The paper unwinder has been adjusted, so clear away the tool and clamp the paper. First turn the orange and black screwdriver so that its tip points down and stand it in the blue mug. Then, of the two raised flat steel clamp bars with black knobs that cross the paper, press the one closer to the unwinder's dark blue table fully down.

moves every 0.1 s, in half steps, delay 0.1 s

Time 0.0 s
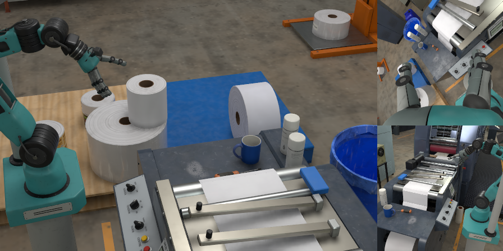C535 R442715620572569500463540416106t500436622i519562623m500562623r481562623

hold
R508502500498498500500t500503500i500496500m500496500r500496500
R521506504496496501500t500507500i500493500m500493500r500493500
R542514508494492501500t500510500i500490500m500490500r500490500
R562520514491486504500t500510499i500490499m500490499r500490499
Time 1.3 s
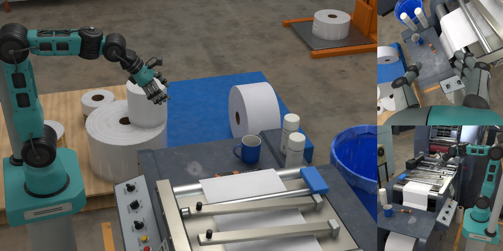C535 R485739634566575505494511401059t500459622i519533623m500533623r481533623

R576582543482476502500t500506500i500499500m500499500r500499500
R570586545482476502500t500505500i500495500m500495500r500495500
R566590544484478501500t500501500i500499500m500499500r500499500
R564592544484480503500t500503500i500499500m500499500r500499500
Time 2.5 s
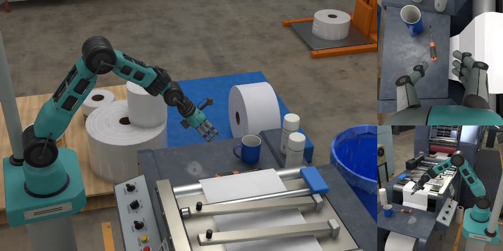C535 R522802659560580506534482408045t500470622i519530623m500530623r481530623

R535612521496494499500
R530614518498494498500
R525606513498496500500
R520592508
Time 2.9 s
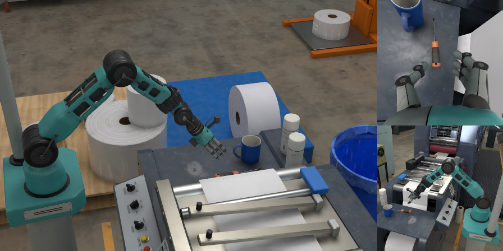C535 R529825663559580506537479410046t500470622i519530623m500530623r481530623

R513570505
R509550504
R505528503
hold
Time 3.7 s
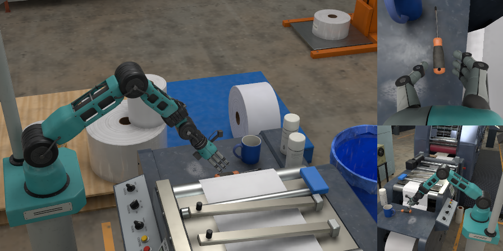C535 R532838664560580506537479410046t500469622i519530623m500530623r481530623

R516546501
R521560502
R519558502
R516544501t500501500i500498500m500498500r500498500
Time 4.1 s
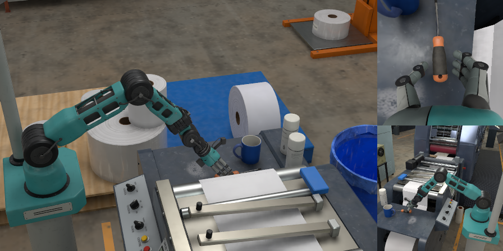C535 R535849664559580506537479410046t500469622i519530623m500530623r481530623

R510530500t500503500
R506520501t500507499i500497500m500497500r500497500
R504510501t500501500i500499500m500499500r500499500
hold
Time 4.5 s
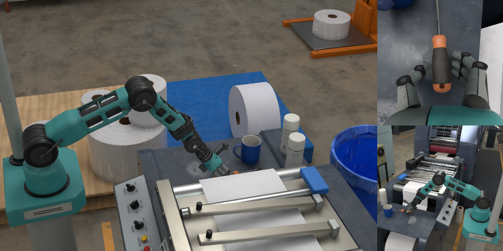C535 R537853665560580506537479410040t500473621i519528623m500528623r481528623

Rt500497501
Rt500500501i500498500m500498500r500498500
Rt500504501i500495500m500495500r500495500
Rt500508500i500491500m500491500r500491500
Rt500510500i500489500m500489500r500489500
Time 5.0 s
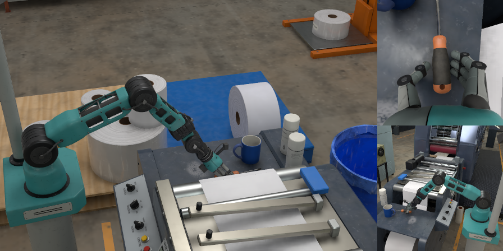C535 R537853665560580507537480409033t500476622i519524623m500524623r481524623

Rt500505499i500497500m500497500r500497500
Rt500513496i500495498m500493498r500493498
Rt500521490i500492496m500488495r500488496
Rt500522490i500490496m500485495r500486496
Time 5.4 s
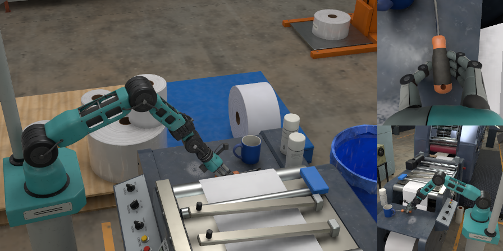C535 R538853664560580506537479410027t500481621i519518622m500523624r481522623

Rt500522490i500489496m500482494r500485496
Rt500521491
hold
Ri500489497
hold
R498502500
R502492500
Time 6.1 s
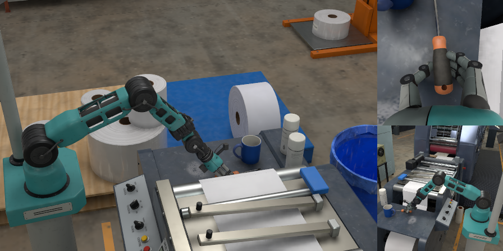C535 R537853664560580506537479410027t500481621i519518622m500523623r481520623

R507476496
R519450492500498498500t500519492i500491497m500483495r500489497
R525428491497492495500t500514495i500493498m500486496r500492498
R532404495490482492500t500517494i500492498m500485496r500491498
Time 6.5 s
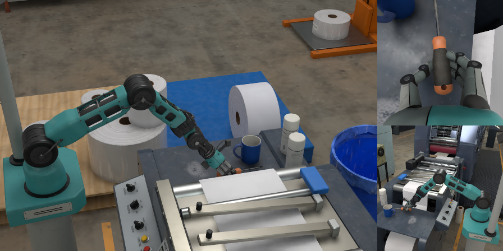C535 R541844663561579507539477411027t500481621i519518622m500522623r481520623

R535392503481472490500t500520492i500491497m500483495r500489497
R535394509477462486500t500522491i500490497r500488497
R531406514472458485500t500522490m500483494
R526416517470458484500r500489497
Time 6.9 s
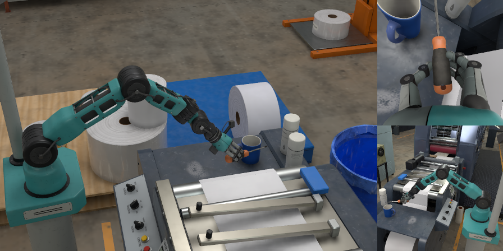C535 R548822665566575510557460428027t500481621i519517622m500522623r481519623

R521428520469458486500
R519434521469460486500
R517442521468460484500
R515446521468460484500
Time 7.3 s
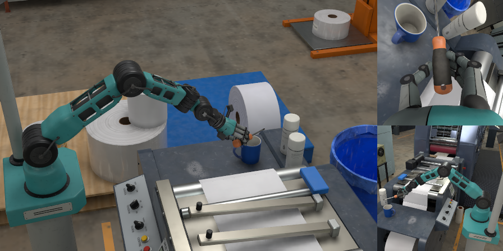C535 R552808669570570513568439459027t500481621i519517622m500522623r481519623

R515454521466460485500
R513456522466460485500
R511458522466462485500
R509460523466462485500
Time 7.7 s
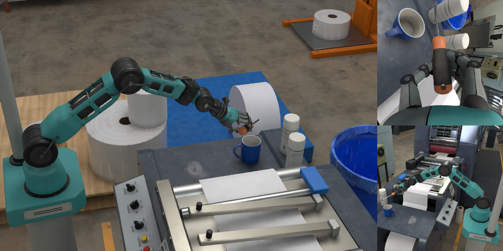C535 R555798674573566517567426496027t500481621i519517622m500522623r481519623

R509464523464462485500
R508466521464464485500
R508470521464464485500
R508472521464464485500
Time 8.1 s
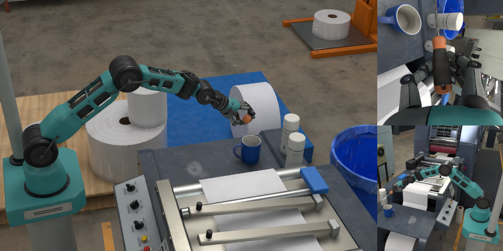C535 R557791678575562520555423533027t500481621i519517622m500522623r481519623

R506474521462464485500
R504478522462464485500
R506480521462464485500
R506484521462464485500
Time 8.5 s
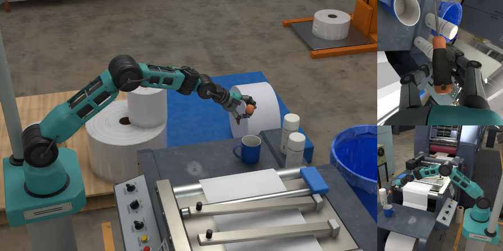C535 R558786683576560523534432566027t500481621i519517622m500522623r481519623

R504486522462464485500
R504490522462466485500
R504490522462466485500
R504494520462466485500
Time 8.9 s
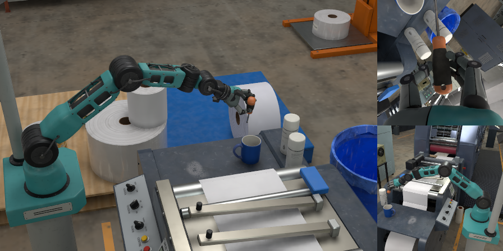C535 R559784688576559526507452587027t500481621i519517622m500522623r481519623

R504496520462466485500
R502502522462466485500
R502504522462466485500
R502506518465468487500
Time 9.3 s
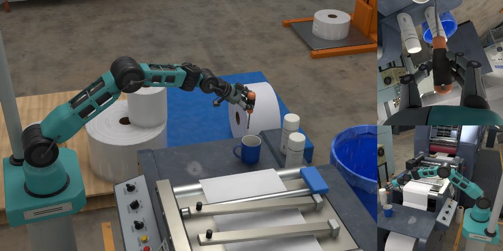C535 R560783692576558529480479596027t500481621i519517622m500522623r481519623

R503506516471474490500
R502504512480482492500
R502504508485488495500
hold
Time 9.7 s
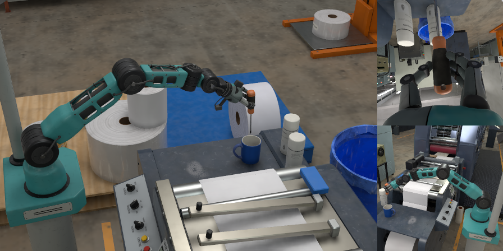C535 R560785695575559530465497594027t500481621i519517622m500522623r481519623

R500500500498498500500
hold
hold
R496512499503500495500
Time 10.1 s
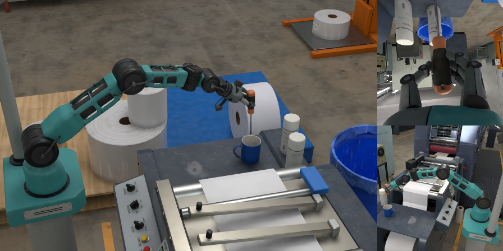C535 R560785695575559530464498593027t500481621i519517622m500522623r481519623

R491526496504500489500
R486544493507500484500
R482554493510500480500
R480564492510502478500
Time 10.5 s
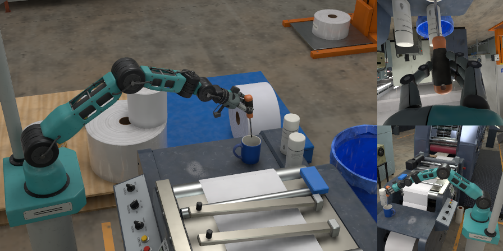C535 R558793694581549533464497593027t500481621i519517622m500522623r481519623

R480566492510502478500
R484568493510500480500t500519492i500493498r500490497
R487568495510500480500t500515495i500495499m500486496r500493498
R489568494508500480500
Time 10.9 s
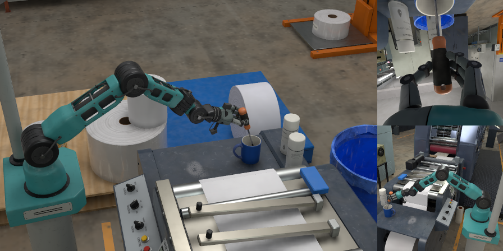C535 R554807692587534535464496593027t500480621i519517623m500522623r481519623

R491564496507500482500
R493552495505500487500
R496538499506500491500t500517494r500492498
R498526498505500493500t500519492i500493498m500484494r500491497
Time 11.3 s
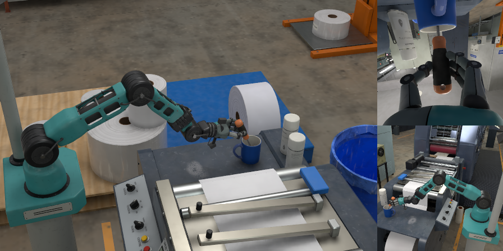C535 R553818691590523536464495593027t500480621i519518623m500522623r481519623

R498520498503500495500t500516494i500494498m500487496r500492498
Rt500505498i500498499m500496499r500497499
Rt500499500i500501500m500501500r500501500
hold
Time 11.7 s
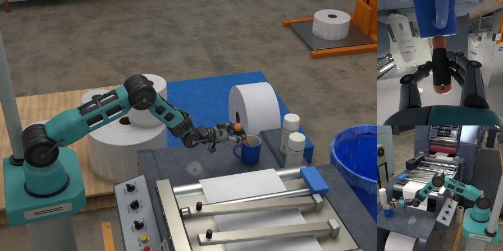C535 R552821691591521537464495593029t500479621i519518622m500523623r481520623

R500500500t500499500i500501500m500501500r500501500
Ri500502500m500501500r500501500
Rt500497500i500504500m500503500r500503500
Rt500493500i500510500m500506500r500508500
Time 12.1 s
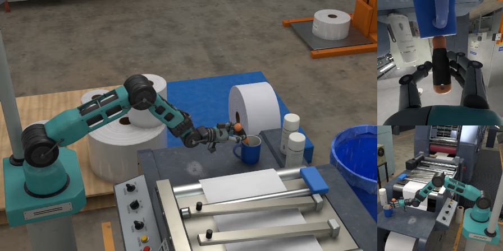C535 R552821691591521537464495593032t500477622i519520623m500524623r481522623

Ri500508500r500506500
Rm500503500
Rm500499500
Rt500499500m500499500
hold
